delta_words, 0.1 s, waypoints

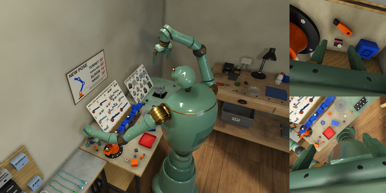R 109 636 1236, -11 98 16, 83 0 56, 110. L -407 1294 1028, 11 97 22, -89 0 46, 49. Base. Camera 1354, -1 62 79, 100 1 0

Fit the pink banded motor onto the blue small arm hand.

R down 1 tipaway 0 L right 1 down 3 away 4 tipaway 0 B500500500
